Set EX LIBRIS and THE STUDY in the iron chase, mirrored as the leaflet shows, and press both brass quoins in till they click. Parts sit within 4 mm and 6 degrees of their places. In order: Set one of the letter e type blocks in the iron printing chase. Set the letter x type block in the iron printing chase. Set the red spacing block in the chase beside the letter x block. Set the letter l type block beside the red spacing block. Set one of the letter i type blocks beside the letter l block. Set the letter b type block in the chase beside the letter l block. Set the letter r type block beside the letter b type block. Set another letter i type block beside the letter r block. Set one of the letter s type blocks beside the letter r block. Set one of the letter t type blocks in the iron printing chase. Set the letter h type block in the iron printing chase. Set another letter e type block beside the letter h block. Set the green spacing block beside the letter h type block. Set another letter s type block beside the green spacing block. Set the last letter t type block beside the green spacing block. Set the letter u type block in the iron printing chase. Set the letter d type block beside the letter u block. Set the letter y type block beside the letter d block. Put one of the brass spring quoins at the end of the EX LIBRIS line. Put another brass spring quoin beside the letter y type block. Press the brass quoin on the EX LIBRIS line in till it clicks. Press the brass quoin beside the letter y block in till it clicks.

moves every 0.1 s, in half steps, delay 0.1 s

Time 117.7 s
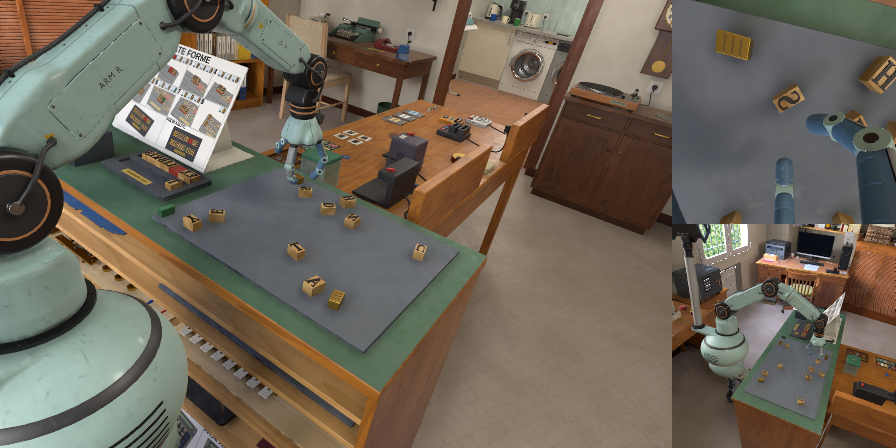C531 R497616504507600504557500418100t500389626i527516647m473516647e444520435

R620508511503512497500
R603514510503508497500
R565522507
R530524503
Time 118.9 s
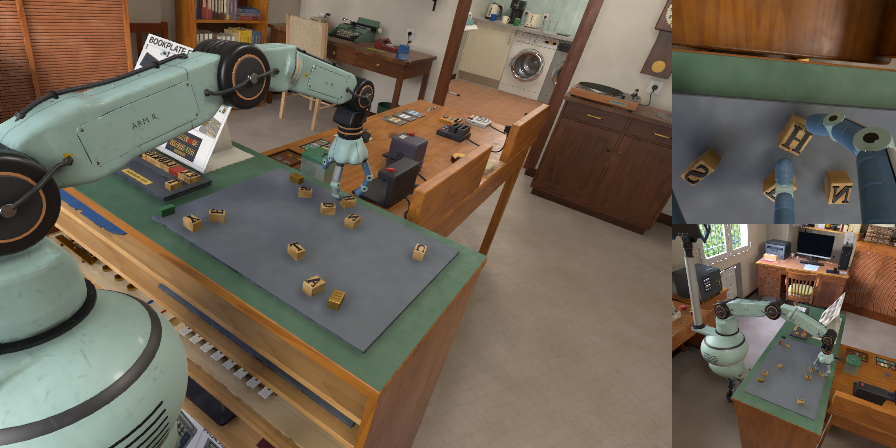C531 R523626506509599505550500413100t500389626i527516647m473516647e463546438

R500514500
hold
hold
Ri496498500m503498501
hold
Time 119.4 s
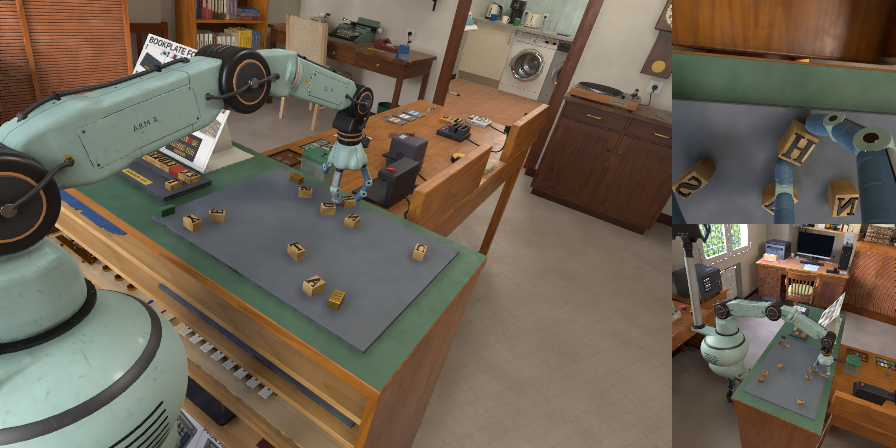C531 R524629506509599505550500413100t500389626i527516647m473516647e463548438

Ri496498500m504498500
Ri496498500m504497499
Rm505497499
Ri495497499m505497499
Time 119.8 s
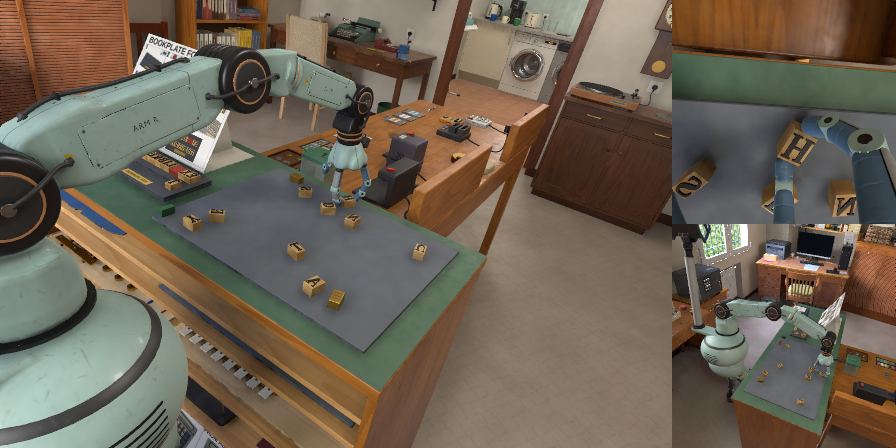C531 R524628506509599505550500413095t500389626i524513647m476514647e463548438

Ri493497498m506497499
Rm507498498
Ri493500498m508499498
Ri492501498m509501498
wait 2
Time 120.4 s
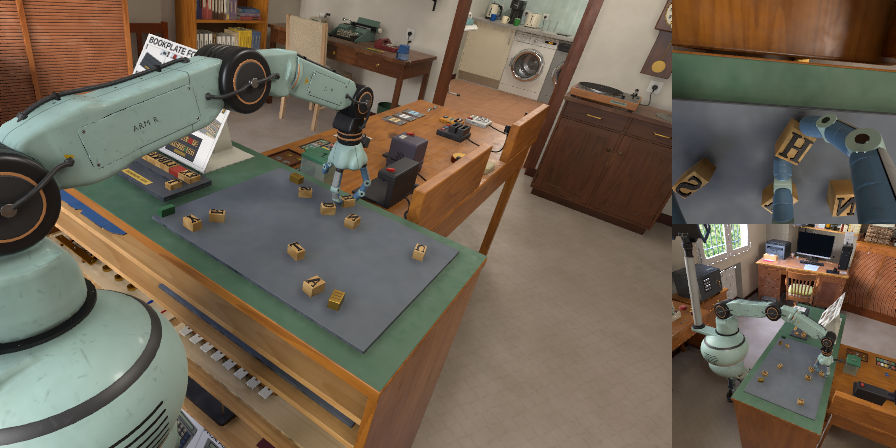C531 R524628506509599505550500413093t500389626i523512647m477513647e463548438

R500480500
R492458500
R458446498501498501500
R418448495500494500500
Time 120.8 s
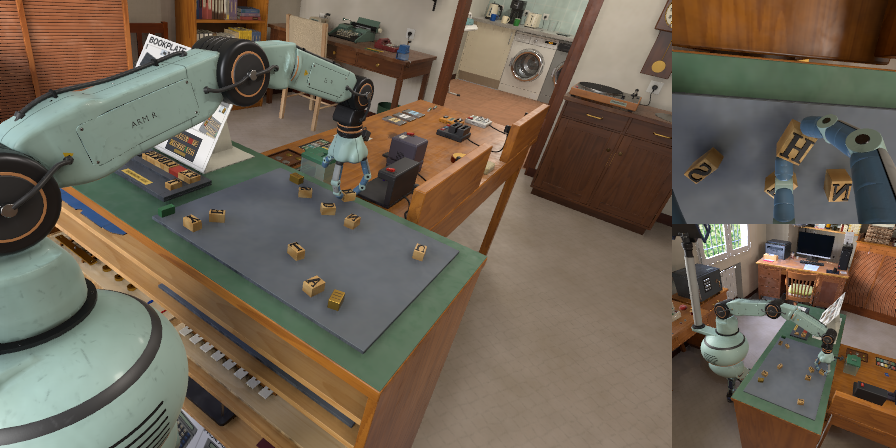C531 R522623506509599505550500413094t500389626i523513647m477513648e462545438

R390464494501490499500
R374484491501486499500
R369496491503484497500
R366500491503484497500
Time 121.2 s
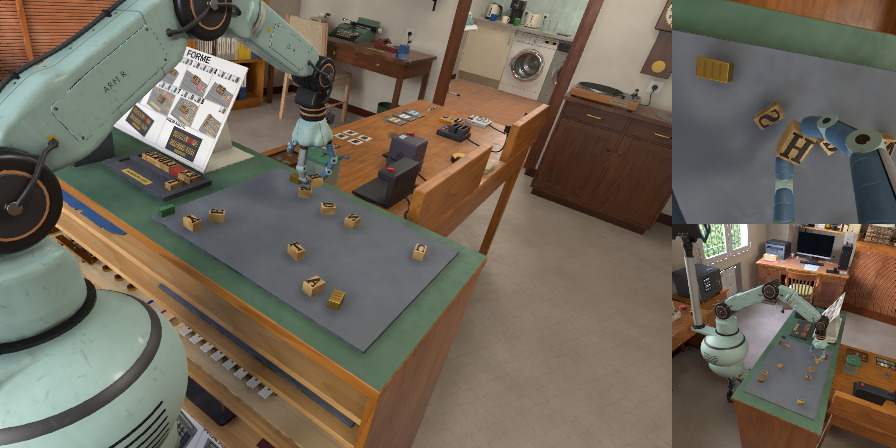C531 R501616505510599508556501417094t500389626i523513647m477513648e447522435

R366500491501484499500
R369500491501482499500
R367500492503480497500
R369500491503482497500
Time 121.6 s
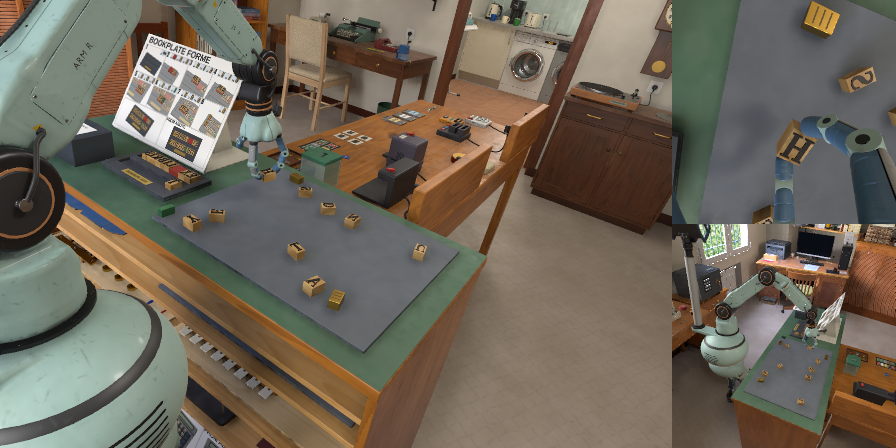C531 R467616503512599512568501427094t500389626i523513647m477514648e429508432

R369500491503482497500
R367500492503482497500
R370498492500484497500
R367500492500486497500
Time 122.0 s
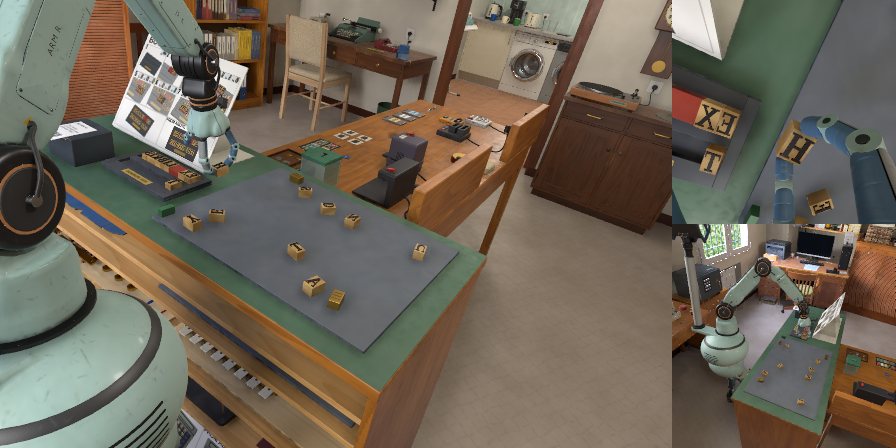C531 R438616502513598517577500436094t500389626i523513647m477514648e413501427

R376506493501488499500
R393512494501490499500
R427522496
R463528498
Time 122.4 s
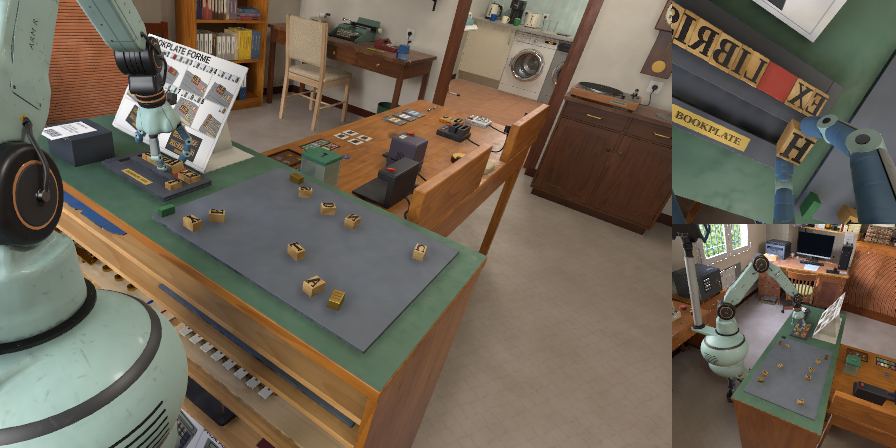C531 R413618500514597519582499443094t500389626i523513647m477514648e400499424

R487520501
hold
hold
hold
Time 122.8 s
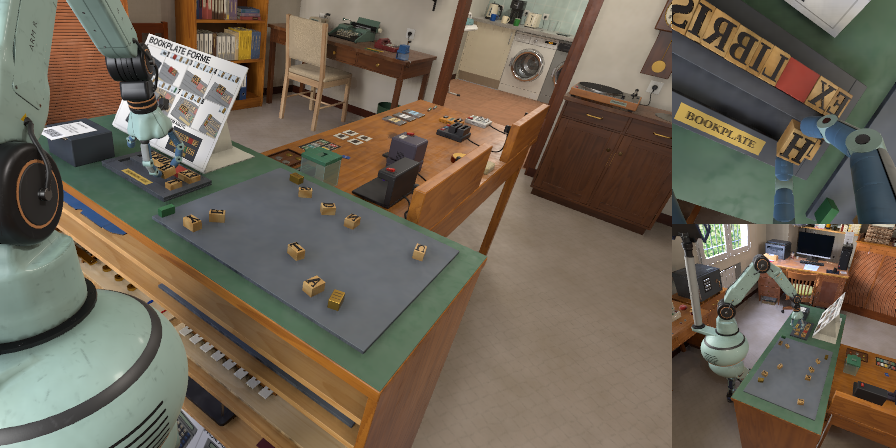C531 R410622500514597518582499443094t500389626i523513647m477514648e398501426

R501510499501500504500
R503520497500502506500
R503524497498504504500
R500520500
